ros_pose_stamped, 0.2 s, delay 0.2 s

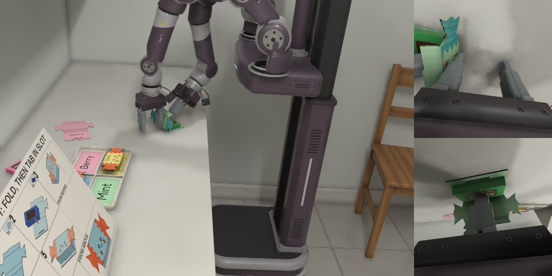R 368 75 34, 55 47 -69, -64 76 1, 0. L 430 127 21, 0 0 -100, 77 63 0, 59. Base. Camera 310 1531 712, -5 -89 -46, -100 2 7
right_pose: {position: {x: 0.3678, y: 0.0745, z: 0.0338}, orientation: {x: -0.313, y: 0.864, z: 0.141, w: 0.370}}
right_gripper: {position: 0.0000}
left_pose: {position: {x: 0.4302, y: 0.1265, z: 0.0212}, orientation: {x: 0.427, y: 0.904, z: -0.002, w: 0.000}}
left_gripper: {position: 0.0591}
base: {forward: 0.0000, left: 0.0000, turn_left: 0.000}

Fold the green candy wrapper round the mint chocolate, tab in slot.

right_pose: {position: {x: 0.3668, y: 0.0732, z: 0.0261}, orientation: {x: -0.314, y: 0.867, z: 0.138, w: 0.361}}
left_pose: {position: {x: 0.4217, y: 0.1191, z: 0.0244}, orientation: {x: 0.428, y: 0.904, z: -0.002, w: 0.000}}
left_gripper: {position: 0.0594}
base: {forward: -0.0001, left: 0.0000, turn_left: 0.000}
